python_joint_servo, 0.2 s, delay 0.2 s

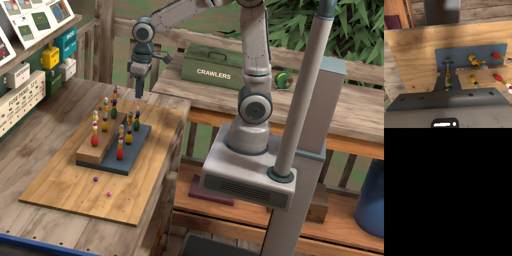R joints -10 8 0 118 0 54 5, 448 70 178, -1 0 -100, -9 100 0, 12. Torso joints 518. Base. Camera 0 1448 865, 16 -86 -48, -96 -25 14
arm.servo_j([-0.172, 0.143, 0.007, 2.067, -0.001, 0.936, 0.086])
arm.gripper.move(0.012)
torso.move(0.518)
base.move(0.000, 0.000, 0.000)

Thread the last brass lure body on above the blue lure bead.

arm.servo_j([-0.172, 0.155, 0.007, 2.075, -0.001, 0.917, 0.085])
arm.gripper.move(0.000)
